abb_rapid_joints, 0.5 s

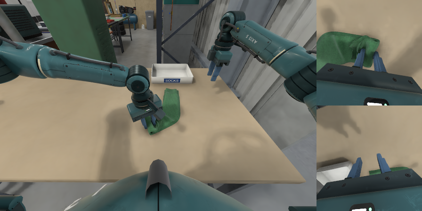R joints 94 29 -75 54 -97 106 -64, 600 -260 120, 0 1 -100, -100 3 0, 44. L joints 108 25 -108 112 100 -69 -71, 389 37 17, 4 -9 -100, -43 90 -10, 26. Torso joints 245. Base. Head 0 43. Camera 111 0 378, 73 0 -68, 0 -100 0
T_ROB_R: MoveAbsJ [94.3,29.1,-74.7,54.2,-97.0,105.9,-63.8], vmax, fine, tool0;
T_ROB_R: g_MoveTo 44.4;
T_ROB_L: MoveAbsJ [107.8,24.6,-108.5,112.1,99.5,-68.9,-70.8], vmax, fine, tool0;
T_ROB_L: g_MoveTo 25.9;
Set_torso [244.6];
Set_base [0.0,0.0,0.0];
Set_head [0.1,43.1];

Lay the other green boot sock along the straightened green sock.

T_ROB_R: MoveAbsJ [94.3,28.9,-74.7,53.8,-97.0,105.9,-64.0], vmax, fine, tool0;
T_ROB_L: MoveAbsJ [106.7,23.6,-108.6,111.1,98.6,-67.9,-70.6], vmax, fine, tool0;
T_ROB_L: g_MoveTo 6.5;
Set_base [0.1,0.1,0.0];
Set_head [-0.1,43.1];
